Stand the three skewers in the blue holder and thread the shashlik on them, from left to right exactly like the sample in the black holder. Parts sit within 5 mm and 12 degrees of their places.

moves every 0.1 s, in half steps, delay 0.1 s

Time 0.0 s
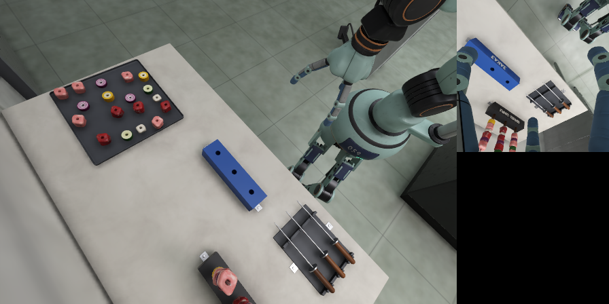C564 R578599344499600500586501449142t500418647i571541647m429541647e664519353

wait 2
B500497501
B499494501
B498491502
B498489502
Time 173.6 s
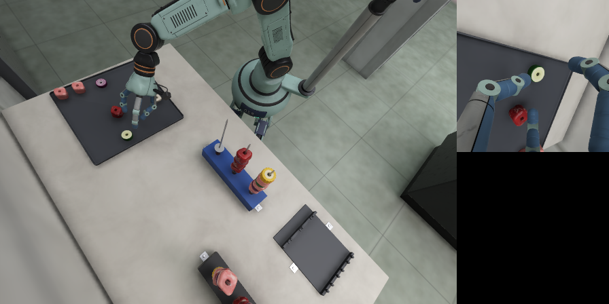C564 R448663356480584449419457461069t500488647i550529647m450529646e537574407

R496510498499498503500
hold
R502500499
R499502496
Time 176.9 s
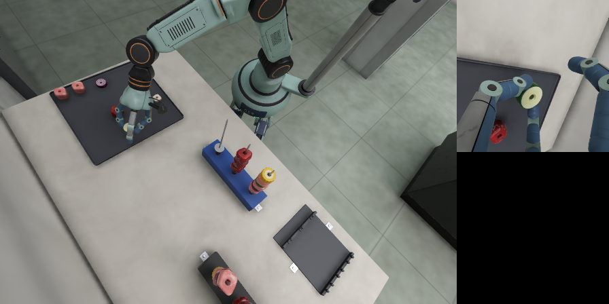C564 R449659342479584450419456461058t500491646i550529647m462523647e536576403

R599406468511512498500
R599408468512512497500
R600406467512512497500
R598406466511514495500
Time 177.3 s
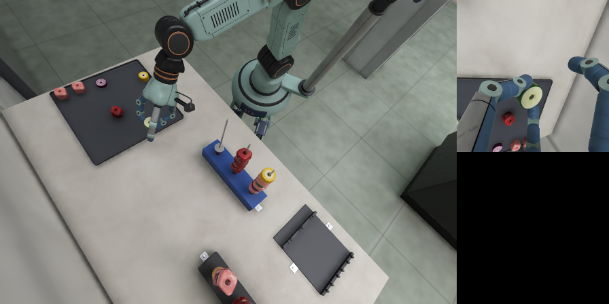C564 R471639335476588459415460465058t500491646i550529647m462523647e555567407

R598406466511514495500
R599408468509514496500
R603412467506516498500
R605418466501520502500
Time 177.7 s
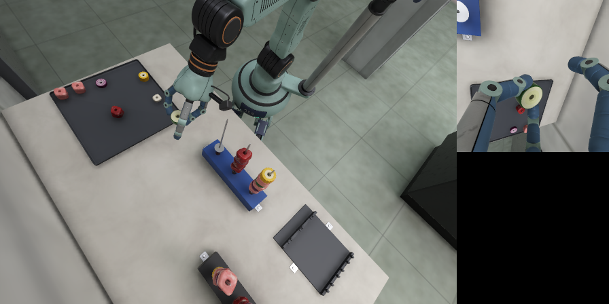C564 R492618328473591468411464472058t500491646i550529647m462523647e566564413

R606440465487526506500
R609464465476530511500
R615488467476524511500
R609504465483514507500
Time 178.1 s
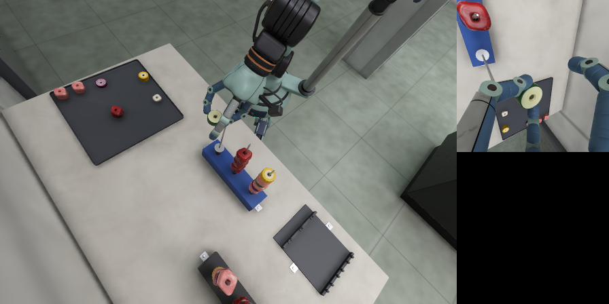C564 R516607321461585465410456494058t500491646i550529647m462523647e572561422

R585512472491506504500
R557510481
R528506491
R508502497
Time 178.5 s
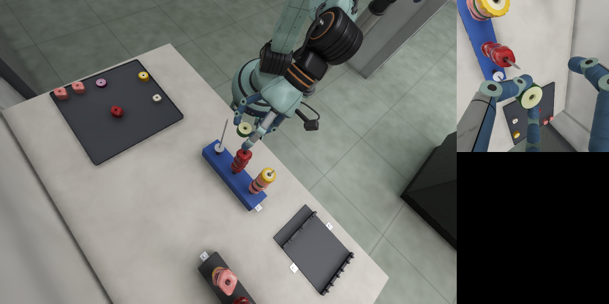C564 R532608316457581461411454501058t500491646i550529647m462523647e571561426

R502500499501500497500
R500500500
hold
hold
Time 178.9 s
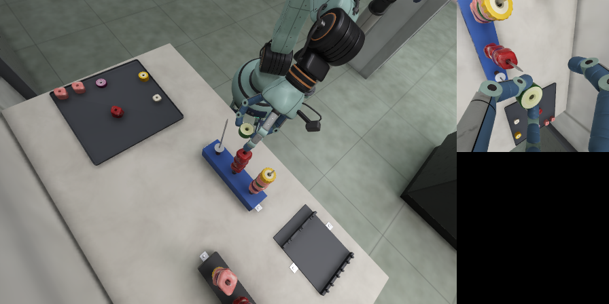C564 R533609316458582461411455501058t500491646i550529647m462523647e571561426

hold
R509502482
R520506465
R518516466
R513522479
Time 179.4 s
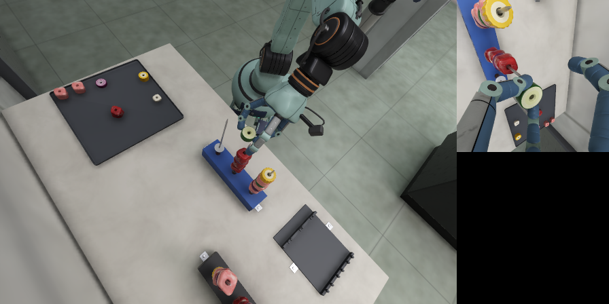C564 R535609312458582462411455501058t500491646i550529647m462523647e570561423

R504528492
R501534497
R500548500
R498556501
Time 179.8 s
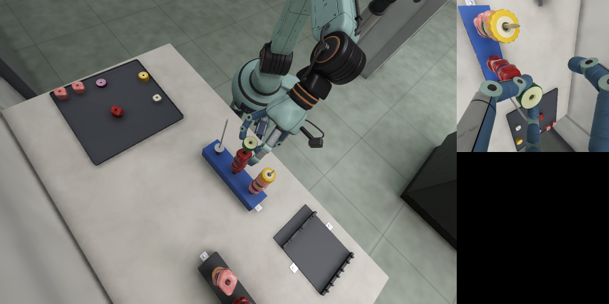C564 R536615309458582461411455501058t500491646i550529647m462523647e570562420

R498548501
R500534500
R500518500
hold
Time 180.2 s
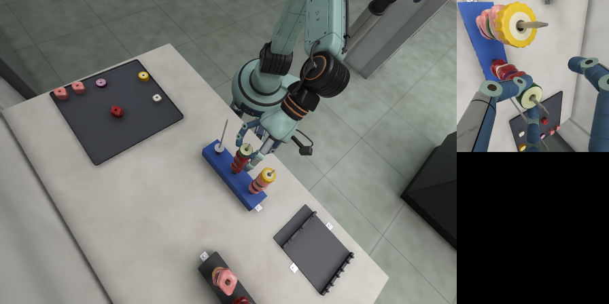C564 R536625309458582461411455501058t500491646i550529647m462523647e570562419

hold
hold
Rt500495501m490506500
Rt500492501
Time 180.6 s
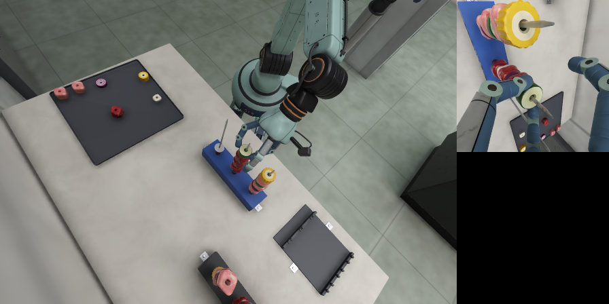C564 R536626309458582461411455501058t500491646i550529647m462523647e570562419

Rm490506500
Rt500499500m490505499
Rt500503500m494503500
Rt500504500m497501500
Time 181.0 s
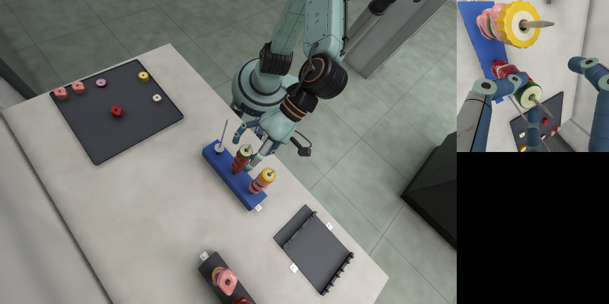C564 R536626309458582461411455501072t500485647i550529647m449530647e570562419

hold
hold
hold
hold
R522492519
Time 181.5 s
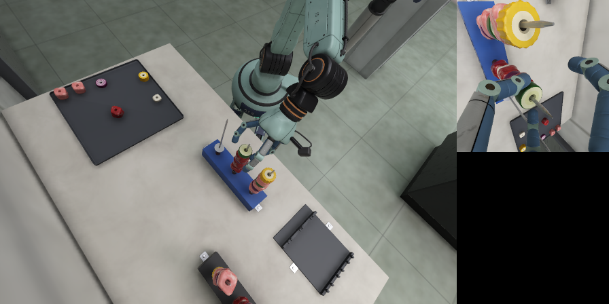C564 R536626309458582461411455501071t500488647i550529647m448531647e570562419

R543478539
R554446553502500499500
R556420554508500494500
R537412545522496483500
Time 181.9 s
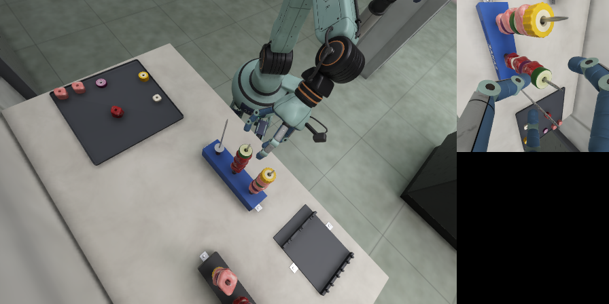C564 R545618318459583462411455500071t500488647i550529647m448531647e569561427

R513420534535490469500
R483434533540492463500
R456448542538496463500
R424468558528504469500
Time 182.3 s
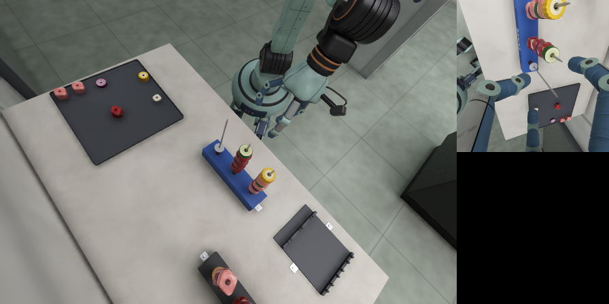C564 R546603327479596482404476487071t500488647i550529647m448531647e570561424

R397486573516512480500
R386500578507516488500
R385510579501520494500
R384516578499520498500
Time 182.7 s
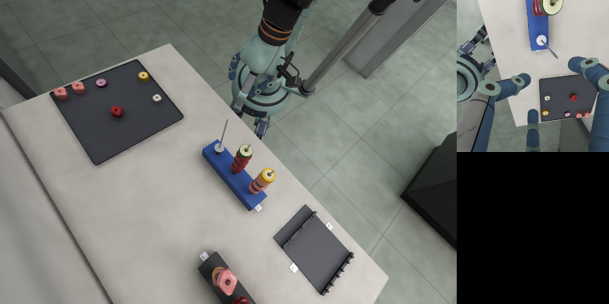C564 R525600342492599493401491494071t500488647i550529647m448531647e571562420

R386520581497520499500
R390530583495518503500
R392540587496516508500
R401548590493512512500
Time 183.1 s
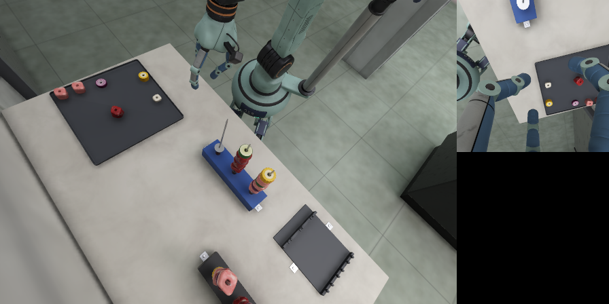C564 R501606360491599491401492508071t500488647i550529647m448531647e573562419

R409556590493510514500
R417568592492508517500
R424576592492504520500
R430582593491502523500
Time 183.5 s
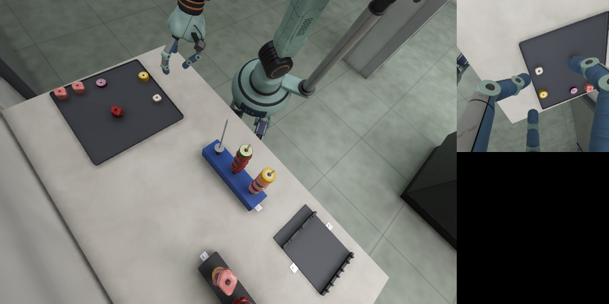C564 R482619379481597485403483515071t500488647i550529647m448531647e575562418

R432584593491500526500
R435586594491500526500
R435588594489500524500
R435588594489500524500
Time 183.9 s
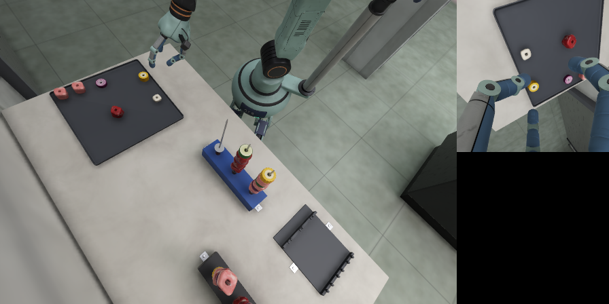C564 R467637398466591478406469517071t500488647i550529647m448531647e575562416

R437588590492502524500
R447594576494502521500
R459598561496502515500
R475582538497502509500
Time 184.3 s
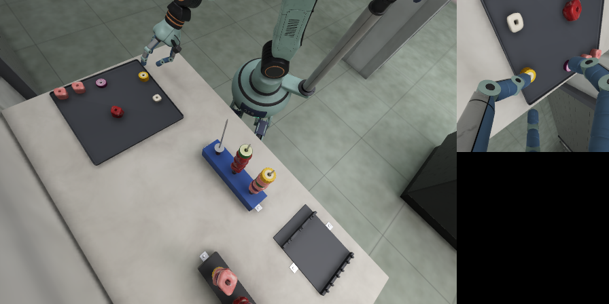C564 R455656415453584472412457519071t500488647i550529647m448531647e563563416

R491560518
R499532506502500503500
R499510503501500502500
hold
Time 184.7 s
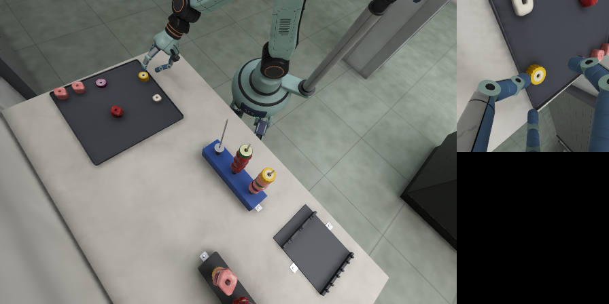C564 R453666418450582471413454519071t500488647i550529647m448531647e553565418

R500500500
R495502496
R474508486
R452518475
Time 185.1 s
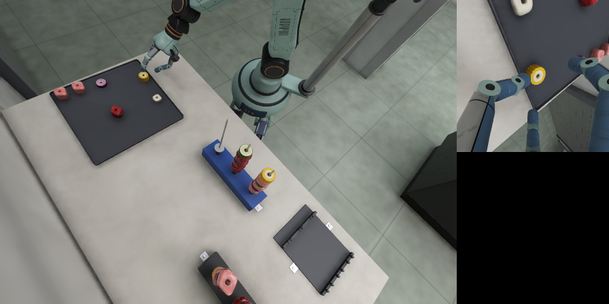C564 R452667418450582471413454520071t500488647i550529647m448531647e553565418

R446536473
R456550481
R476548489
R493538497
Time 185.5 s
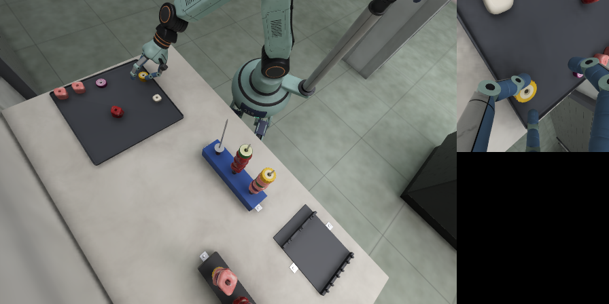C564 R442675413451582472413455520071t500488647i550529647m448531647e541569418

R500520500
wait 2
Rt500500499
Rt500504499m507495500
Rt500504500m510494501
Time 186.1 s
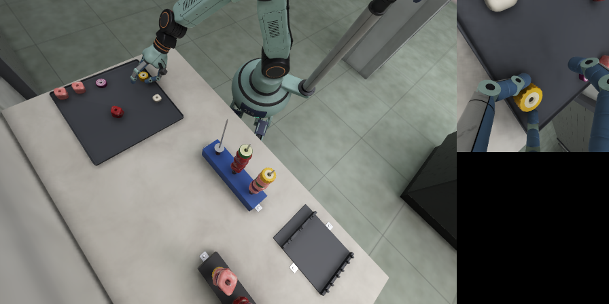C564 R442679413451582471413454520071t500488647i550529647m448531647e538571418

Rm510494500
Rm510494500
Rm510494499
Rm510494499
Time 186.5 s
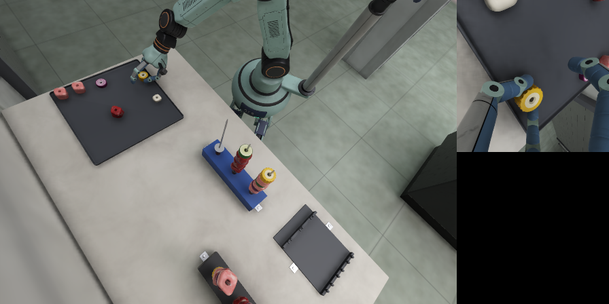C564 R442679413450582471413454520060t500492647i550529647m458524647e538571418

Rt500501499m510494499
Rt500502498m510494499
Rt500504497
Rt500505497
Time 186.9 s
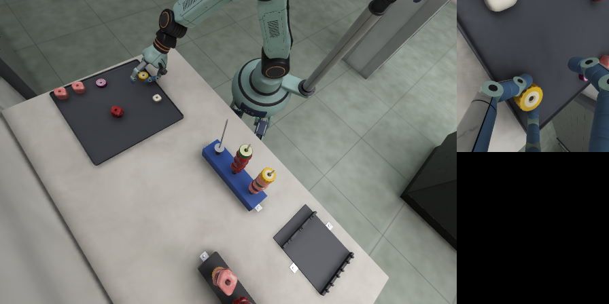C564 R442679413450582471413454520059t500490647i550529647m461523647e538571418

Rt500507497
hold
hold
R500472500
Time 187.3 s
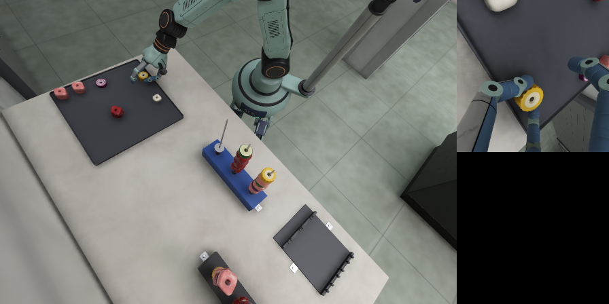C564 R442679413450582471413454520058t500492646i550529647m461524648e538571418

R504442495
R521420474501496494500
R535412448504490488500
R549416426505486482500
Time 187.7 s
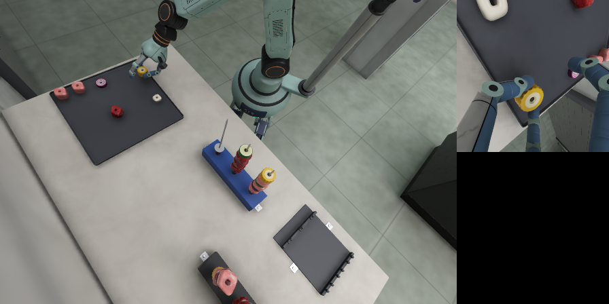C564 R443668410452583471412456519058t500493646i550529647m461524648e545568417

R560422414504484478500
R566428408506484477500
R565430406506484477500
R564428405506484477500
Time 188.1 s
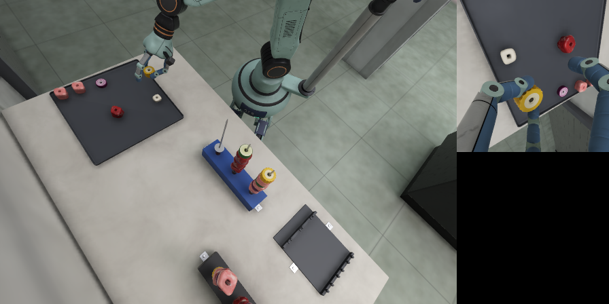C564 R456651393467590470406468507058t500493646i550529647m461524648e558565415

R564428405505484475500
R565428403505482475500
R565430403503482476500
R568432404502486482500
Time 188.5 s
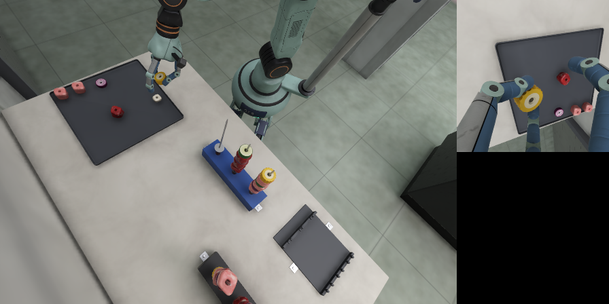C564 R471636373486595473401484495058t500493646i550529647m461524648e562564414

R575434404499488488500
R584438410497492499500
R592444414494496509500
R601450418489502519500
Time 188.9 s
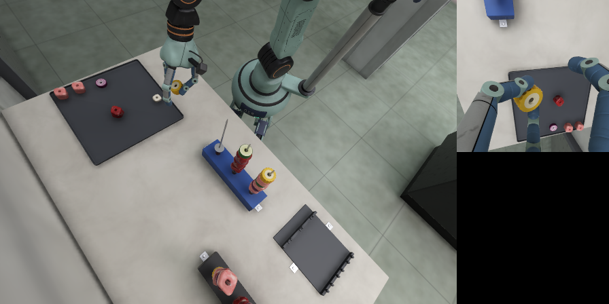C564 R487621353495596473401491487058t500493646i550529647m461524648e566564414

R604456426487506528500
R601464439486510536500
R589474450485510539500
R568482464487508531500
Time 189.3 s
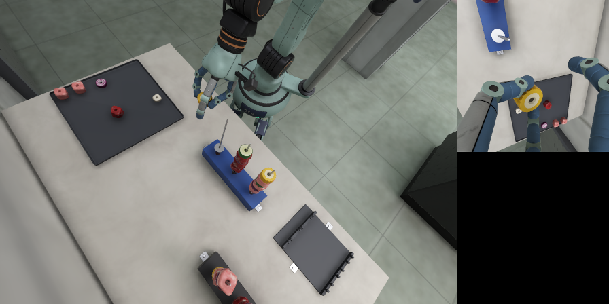C564 R508612337474591467405470493058t500493646i550529647m461524648e578561426

R543490478489506519500
R521496488494504509500
hold
hold
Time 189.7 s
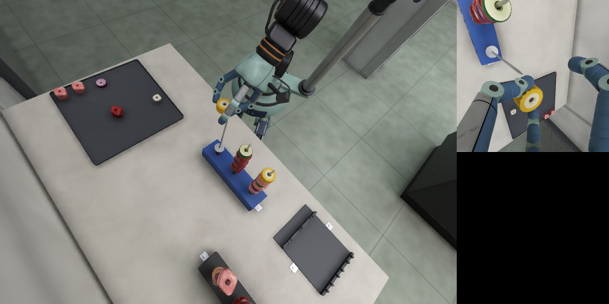C564 R519609332458582461411454500058t500493646i550529647m461524648e578560436

R498500501500500500500
hold
hold
R510504479
R519510461
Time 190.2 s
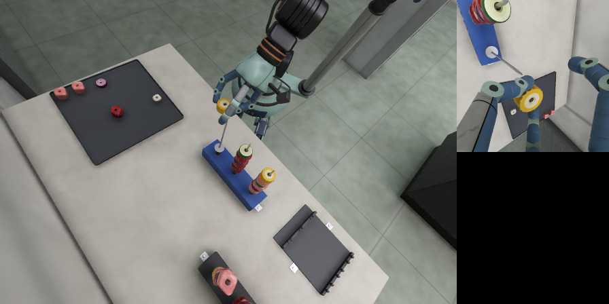C564 R518609332458582461411454501058t500493646i550529647m461524648e578560436

R515520466
R506530487
R502546499
R500562500
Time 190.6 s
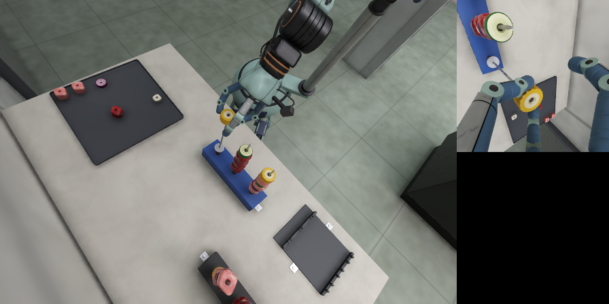C564 R521613326458582461411454501058t500493646i550529647m461524648e575560433

R499580498
R500594500
R500600500
R500600500
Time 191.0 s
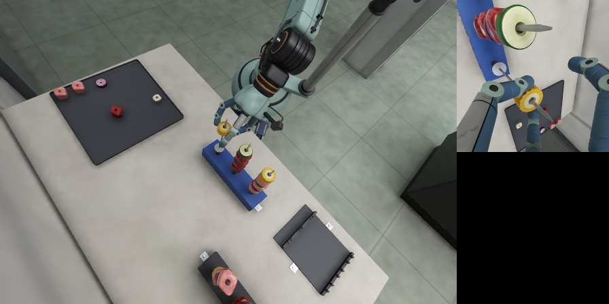C564 R521629325458582461411454501058t500493646i550529647m461524648e574560431

R498596501
R499586503
R501566502
R500544500
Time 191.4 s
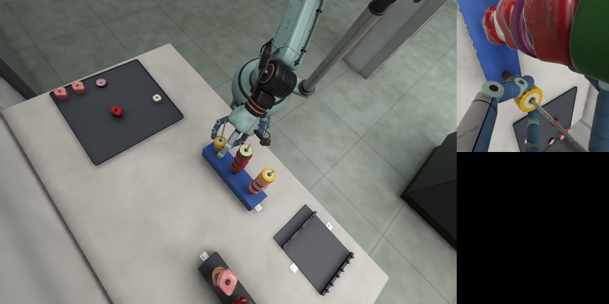C564 R521650325458582461411455500058t500493646i550529647m461524648e572561425

R500522500
hold
hold
hold
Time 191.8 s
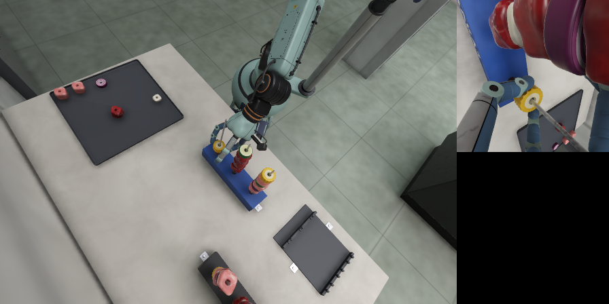C564 R521656325458582461411455500058t500493646i550529647m461524648e571561422

Rt500495500m490506500
Rt500494499
Rm490506500
Rt500497500m493504499
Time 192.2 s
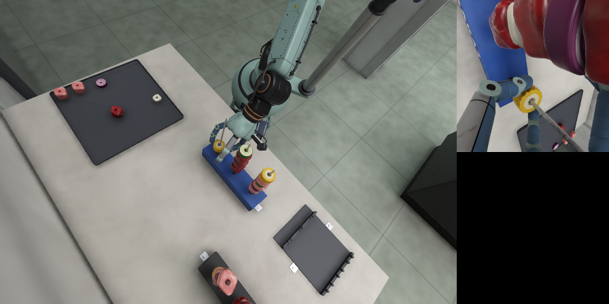C564 R521656325458582461411455500065t500490645i550529647m455528648e571561422

Rt500500501m497501499
Rm500499499
Rt500501501
hold
hold
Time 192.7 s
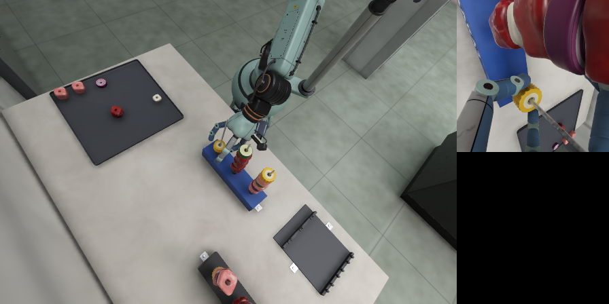C564 R521656325458582461411455500069t500488646i550529647m450529647e571561422

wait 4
R518492517
R537478533
R539442537501500502500
R534406530
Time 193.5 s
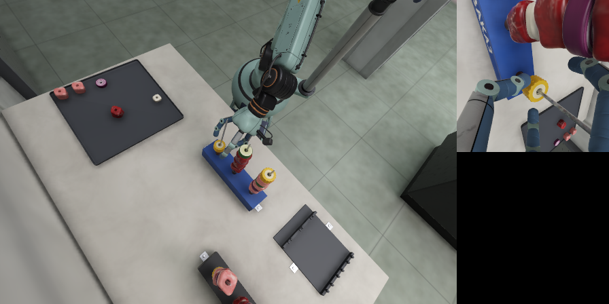C564 R526652330458582461411454500069t500488646i550529647m450529647e573561427

R528384524
R524376522
R511374524502502496500
R490386528506502491500
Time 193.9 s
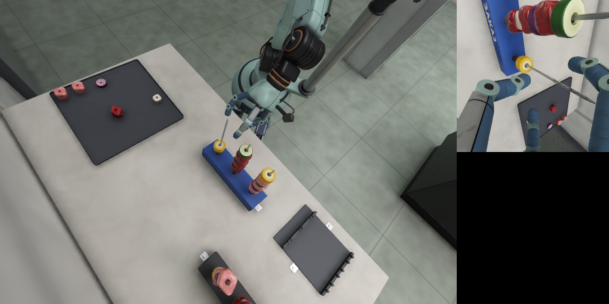C564 R532627336457582461411454501069t500488646i550529647m450529647e575560443

R442428532514502481500
R399472532522504471500
R376500527525506469500
R370512529523506470500
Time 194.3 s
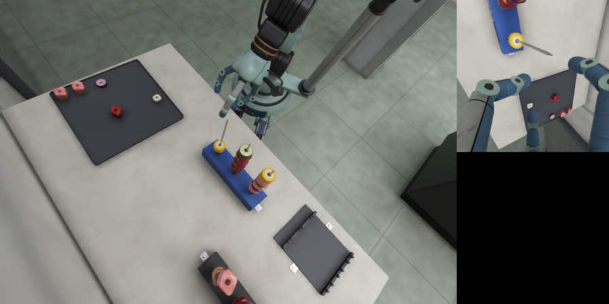C564 R517615343471592473405469498069t500488646i550529647m450529647e581560437

R371520533521506474500
R372522535519506478500
R375526536515508483500
R375528540511508488500
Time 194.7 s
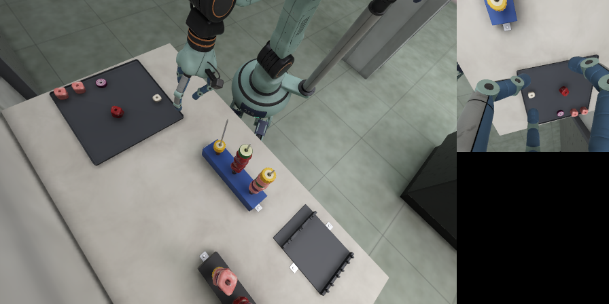C564 R490619350488599488401488499069t500488646i550529647m450529647e568563414

R380532544508508494500
R382536547504510502500
R385538548498510508500
R387540551496510515500
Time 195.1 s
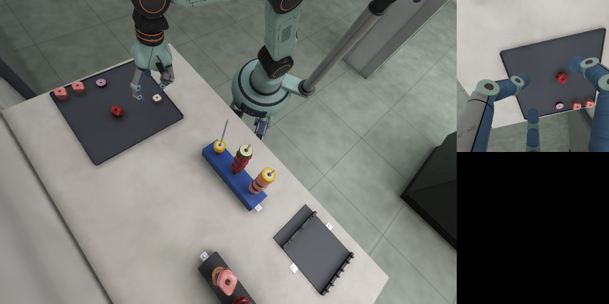C564 R464626360492599493400492506069t500488646i550529647m450529647e548570405

R389544553492510520500
R393546552489510524500
R392546555489512527500
R392546555489512527500
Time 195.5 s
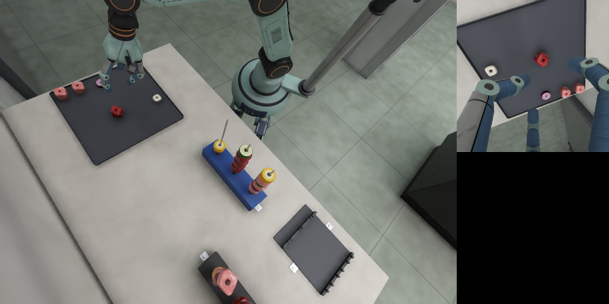C564 R439636371478597488403480514069t500488646i550529647m450529647e537574407

R392548555488510525500
R392548555488510525500
R392548555489512527500
R397552552489512527500
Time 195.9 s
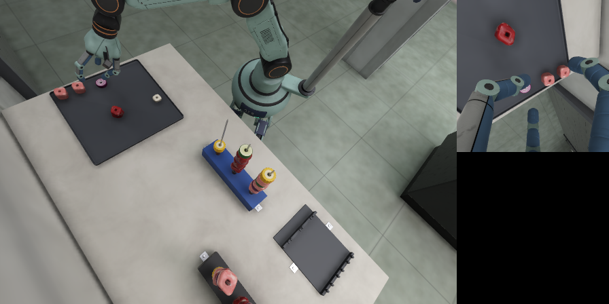C564 R415646384461590482409466524069t500488646i550529647m450529647e527579410

R414564543488510522500
R435570532492506517500
R462564516496504512500
R485550503
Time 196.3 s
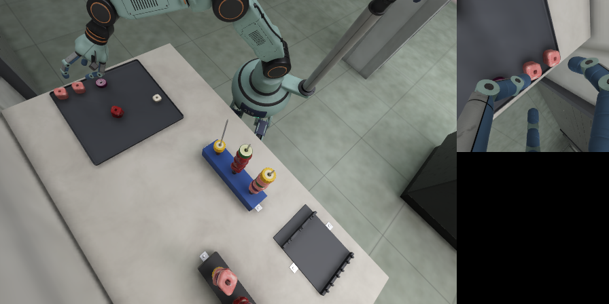C564 R398659393449583479416456531069t500488646i550529647m450529647e515587413

R499528498
hold
hold
R501500497
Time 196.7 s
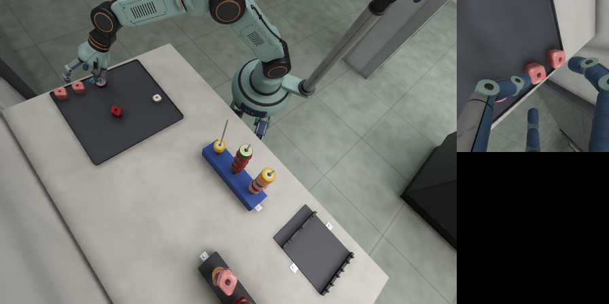C564 R397664393447582478417454532069t500488646i550529647m450529647e514588413

hold
hold
R473508489
R448518480500498500500
R442540481
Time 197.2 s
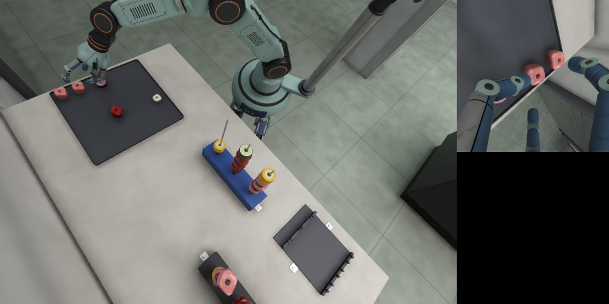C564 R395665391447582478417454532069t500488646i550529647m450529647e512590413

R455550487
R476546492
R491538497
R500520500
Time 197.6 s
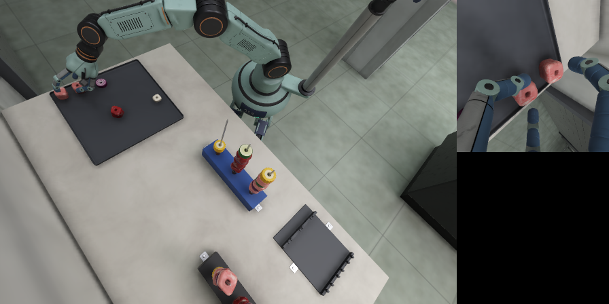C564 R385674388447582478416455531069t500488646i550529647m450529647e503602412

hold
R500500500
hold
Rt500504501m508495500
Rt500504500m510494500
